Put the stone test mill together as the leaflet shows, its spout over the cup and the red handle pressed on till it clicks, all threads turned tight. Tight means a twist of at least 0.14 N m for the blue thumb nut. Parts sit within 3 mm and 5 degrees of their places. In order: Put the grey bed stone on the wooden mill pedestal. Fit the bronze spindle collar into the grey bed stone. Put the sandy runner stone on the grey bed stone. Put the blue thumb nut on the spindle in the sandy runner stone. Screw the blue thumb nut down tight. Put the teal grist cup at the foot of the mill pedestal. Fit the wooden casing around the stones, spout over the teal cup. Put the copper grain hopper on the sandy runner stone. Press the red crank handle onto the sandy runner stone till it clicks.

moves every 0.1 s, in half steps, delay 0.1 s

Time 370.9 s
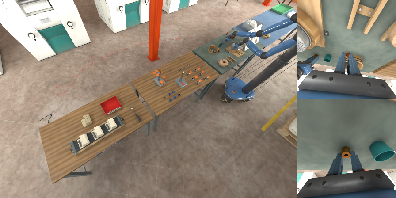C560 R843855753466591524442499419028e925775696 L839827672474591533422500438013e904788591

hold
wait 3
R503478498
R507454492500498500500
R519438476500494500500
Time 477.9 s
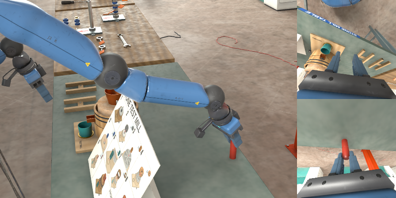C529 R561694515541588526447500585021e466610482 L396673567533593516456500590040e300637542

R491440506500494500500
R473426514498490499500
R456422522500486500500
R439424531500486500500
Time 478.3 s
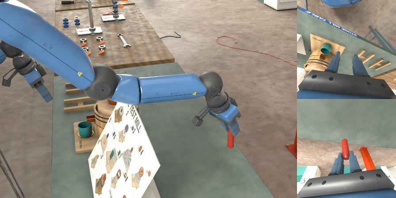C529 R558681517540588527442501582021e459618481 L396673567533593516456500590040e300637542

R429428536500484500500
R422436539500484500500
R420440542502482501500
R417446540502482501500
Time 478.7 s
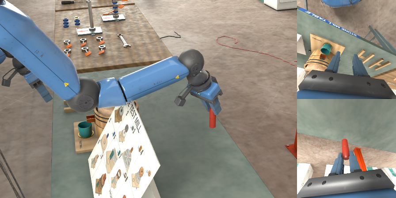C529 R542666524537587532433501575021e447627481 L396673567533593516456500590040e300637542

R412450540499484502500
R406454538499484502500
R404460537502482501500
R401466535502482501500
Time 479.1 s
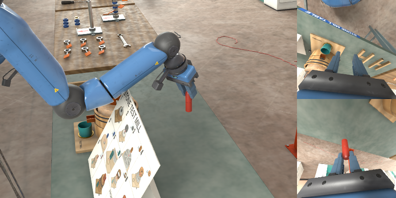C529 R522655533532588536425501566021e436632482 L396673567533593516456500590040e300637542

R400472533500484500500
R400476530499484502500
R396478528501482503500
R394480527502482501500
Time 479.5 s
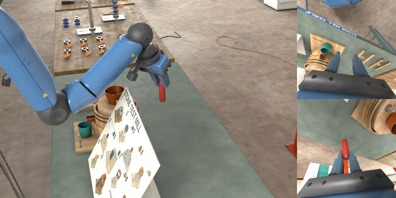C529 R500648539527588540417501556021e425636481 L396673567533593516456500590040e300637542

R393484526500484500500
R393486526499484502500
R394488524499482502500
R408496521502484501500
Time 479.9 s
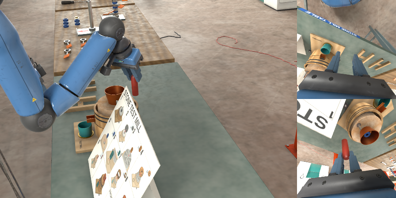C529 R477645544522588543411501545021e414639478 L396673567533593516456500590040e300637542

R425506515502488501500
R454520509499492502500
R481534505
R496526502502498501500
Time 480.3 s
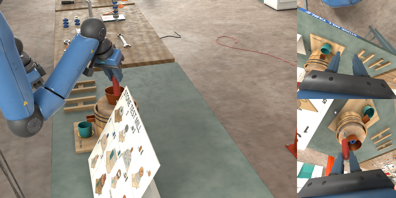C529 R463647547519588544408501538021e407641474 L396673567533593516456500590040e300637542

R500510500
hold
hold
hold
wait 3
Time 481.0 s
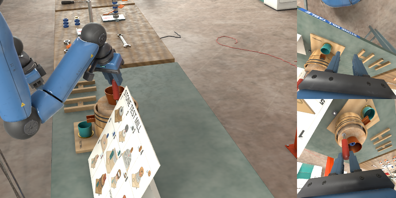C529 R463650547518587545407500538021e405641472 L396673567533593516456500590040e300637542

R501498503
hold
R500500500
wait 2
R499504497
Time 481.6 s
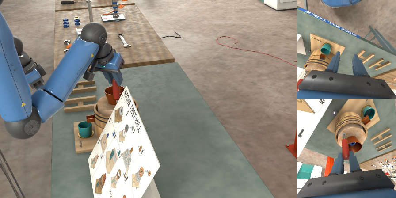C529 R463650548518587545407500538021e405641473 L396673567533593516456500590040e300637542

R498508496501500503500
R499512497
R500518500
R500528500
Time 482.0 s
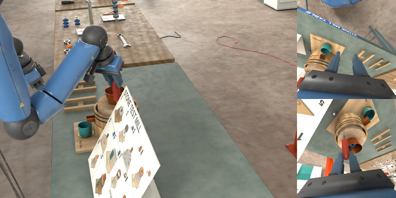C529 R463652547517587545407499538021e404641472 L396673567533593516456500590040e300637542

R498530499
R498524499
R500516500
R500508500
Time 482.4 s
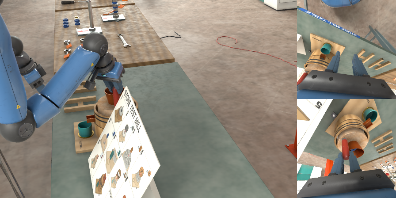C529 R463658547517588545407499538021e402641470 L396673567533593516456500590040e300637542

hold
hold
R500502500
R500504500
R498508499
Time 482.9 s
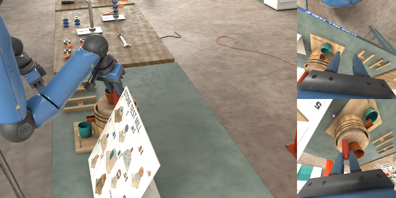C529 R463659547517588545407499538021e402641469 L396673567533593516456500590040e300637542

R498510499
R498510499499500502500
R498512499
R498514499
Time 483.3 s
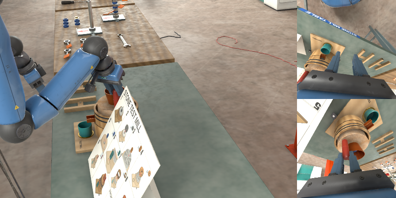C529 R463660547518587545407499538021e401641469 L396673566533593516456500590040e300637542

R498512496
hold
R498512496496500502500
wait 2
R497510498
R497506498
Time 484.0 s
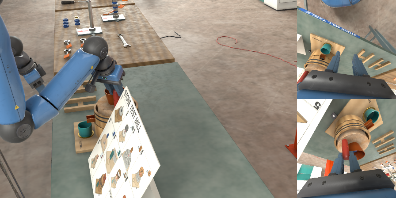C529 R463660547518587545407499538021e401641469 L396673567533593516456500590040e300637542

R498504496499500502500
R499500497
R498498499
R497496498
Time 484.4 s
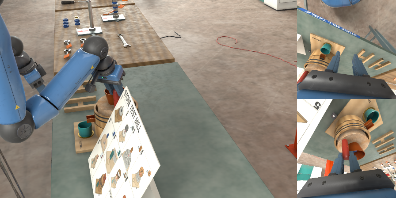C529 R463660547518588545407499538021e401641469 L396673567533593516456500590040e300637542

hold
R499496497
hold
hold
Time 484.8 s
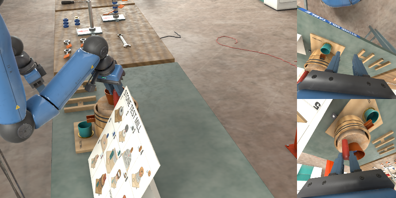C529 R463660547517588545407499538021e401641469 L396673567533593516456500590040e300637542

hold
R498498496
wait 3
R498498499500500500500
hold
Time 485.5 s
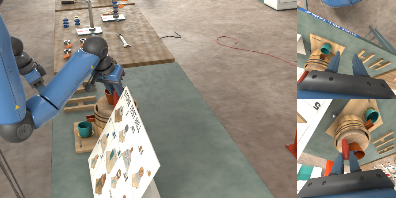C529 R463660547518588545407499538021e401641469 L396673567533593516456500590040e300637542

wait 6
R500500500500500500515
hold
hold
hold
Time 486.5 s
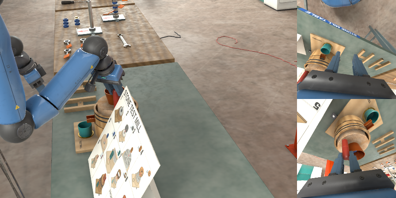C529 R463660547518588545408499538021e401641469 L396673567533593516456500590040e300637542

hold
hold
hold
R498498499
hold
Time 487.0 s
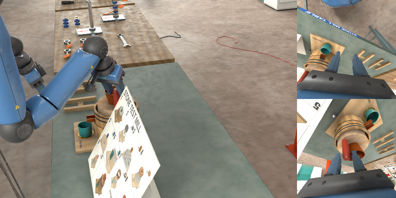C529 R463660547518588545408499538036e401641469 L396673567533593516456500590040e300637542

hold
R499496497
R496478488
R492458479499502502500
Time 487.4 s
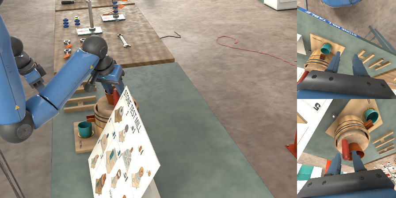C529 R462659547518588545408499538036e401641469 L396673567533593516456500590040e300637542

R499450478499504502500
R511454486500508500534
R543464503499514502500
R575470516497520501500
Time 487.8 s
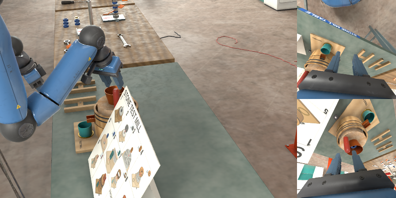C529 R463650543519588544409499541036e403641470 L396673567533593516456500590040e300637542

R597482515497524501500
R609496506497528501500
R611502495499528502500
R611504488499528502500
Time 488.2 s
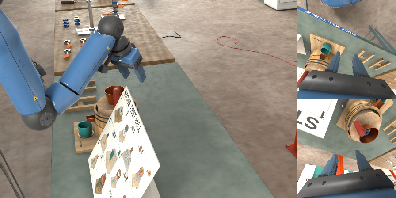C529 R483646545525589539418499557063e417639481 L396673567533593516456500590040e300637542

R608504492498528499500
R609504499498528499500
R611506507498528499500
R608510512498528499500
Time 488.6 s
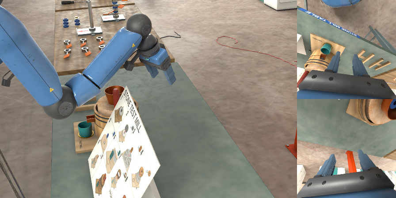C529 R507647544532589532431499573070e430634487 L396673566533593516456500590040e300637542

R598512513498526499500
R580512512499522497500
R545508507501512498500
R513502501
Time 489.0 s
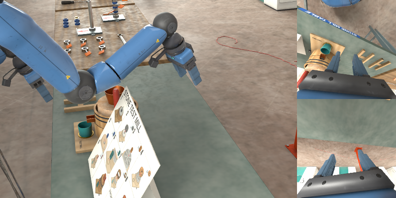C529 R528649547537590524447500585070e443626493 L396673567533593516456500590040e300637542

hold
hold
hold
hold
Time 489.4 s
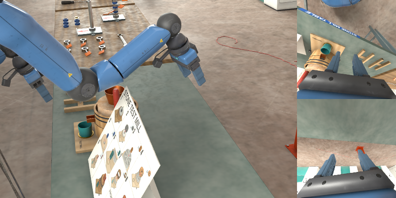C529 R530649547538589524448499585070e444625494 L396673566533593516456500590040e300637542

R502502501
hold
hold
hold
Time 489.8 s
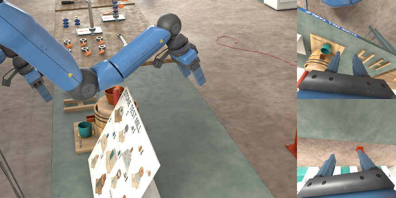C529 R530650547538589524448499585070e444625494 L396673567533593516456500590040e300637542

R500500500
hold
R500500500
hold
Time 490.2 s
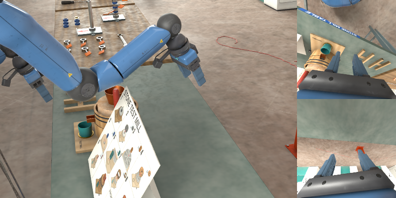C529 R530650547538589524448499585070e444625494 L396673567533593516456500590040e300637542

hold
hold
hold
hold
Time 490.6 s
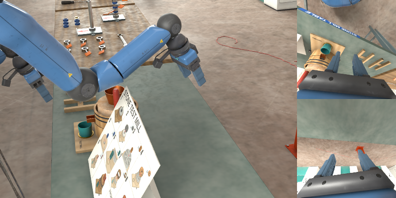C529 R530650547538589524448499585070e444625494 L396673567533593516456500590040e300637542

done
